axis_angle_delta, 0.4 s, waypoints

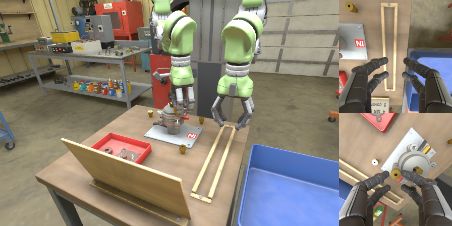R 434 51 956, 0 0 -100, -76 -65 0, 25, tips 18 -21 147, 18 20 147, -18 20 146, -18 -20 147. L 449 222 946, 0 0 -100, 0 100 0, 32, tips 18 24 147, 18 -24 146, -18 -23 146, -18 24 147. Base. Camera 973 296 1251, -77 -42 -47, -45 89 -5

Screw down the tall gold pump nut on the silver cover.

right position: -0.7 -0.8 0.0; rotation: 0.00 0.00 1.00 30.0; gripper: 2.5; thumb: 0.0 0.0 0.0; index: 0.0 -0.1 0.0; middle: 0.0 0.0 0.0; ring: 0.0 0.1 0.0
left position: 0.0 0.0 0.0; rotation: 0.03 -0.12 -0.99 0.5; gripper: 3.2; thumb: 0.0 0.0 0.0; index: 0.0 0.0 0.0; middle: 0.0 0.0 0.0; ring: 0.0 0.1 0.0
base: 0.1 0.0 0.0
